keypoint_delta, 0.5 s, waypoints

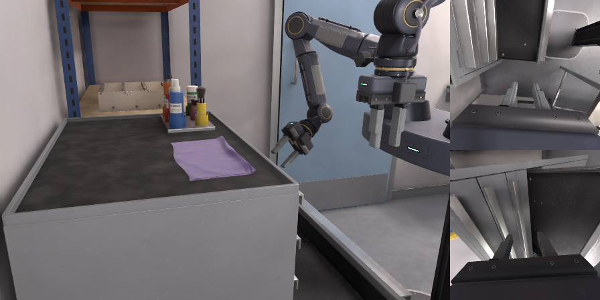R 181 388 1191, -67 54 -52, 56 82 13, 52. L 301 192 692, 0 100 0, 97 0 25, 32. Base. Camera 1216, 0 29 96, 100 0 0

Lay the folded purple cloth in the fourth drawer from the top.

R450383425517544509537526515 L476502499500500501500500501 B500500500
